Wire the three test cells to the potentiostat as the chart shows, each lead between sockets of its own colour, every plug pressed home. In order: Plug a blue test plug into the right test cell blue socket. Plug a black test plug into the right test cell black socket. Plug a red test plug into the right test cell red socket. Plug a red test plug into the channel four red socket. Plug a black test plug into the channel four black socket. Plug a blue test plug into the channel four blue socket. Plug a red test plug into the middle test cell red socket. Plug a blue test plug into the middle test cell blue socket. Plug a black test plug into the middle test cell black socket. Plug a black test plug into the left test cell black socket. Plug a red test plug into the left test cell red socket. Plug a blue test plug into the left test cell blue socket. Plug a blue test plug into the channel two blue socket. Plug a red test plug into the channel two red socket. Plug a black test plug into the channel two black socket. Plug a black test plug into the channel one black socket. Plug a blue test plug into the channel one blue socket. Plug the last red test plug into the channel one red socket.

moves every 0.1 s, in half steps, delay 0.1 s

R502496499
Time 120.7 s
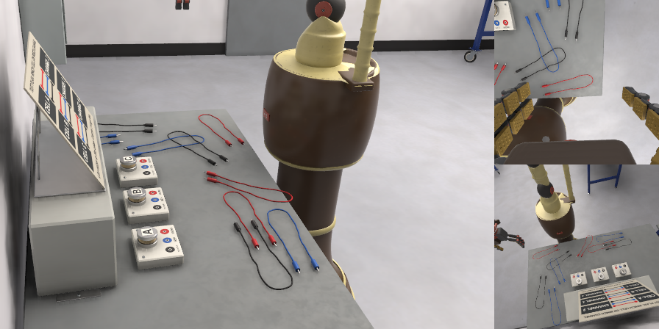C529 R450614741500600500471500596132e540497718

B499503500
B498509500
B496518500
B494527501
B492535501
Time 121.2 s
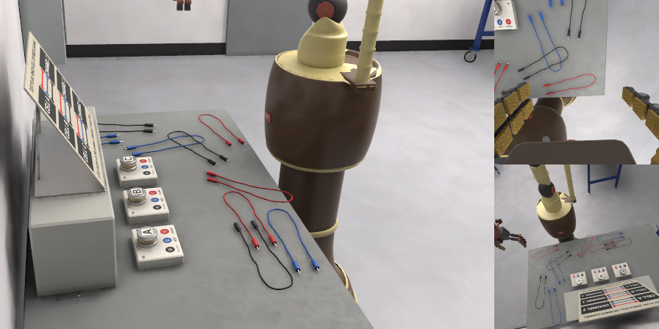C529 R452615737500600499471501596132e543497714

B491541501
R504498499 B489547501
B488552501
B488555500
B488555501
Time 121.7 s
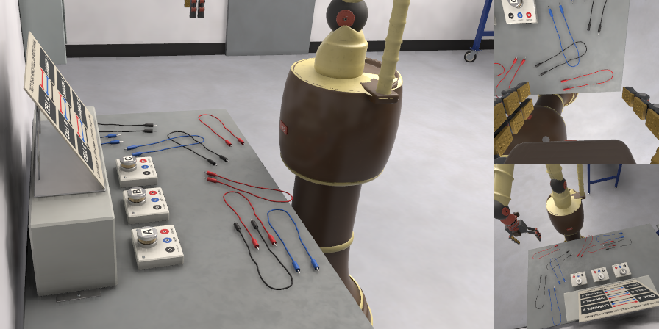C529 R466614714500600499471501596132e555497694

B488555501
B488553501
B489549501
B490544501
B491538500
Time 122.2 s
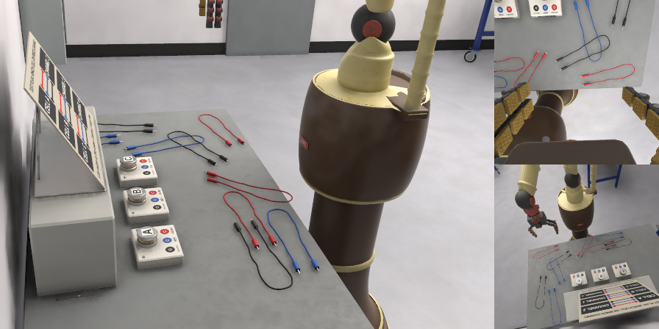C529 R480614688500600500470500596132e569497668

B493530500
B495522501
B497513501
hold
hold
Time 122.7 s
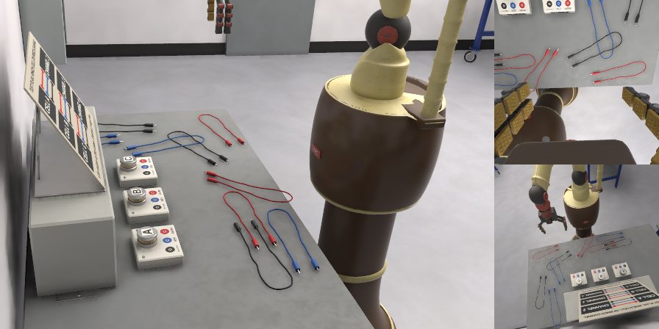C529 R487614676500600500470500595132e576497655

hold
hold
hold
hold
hold
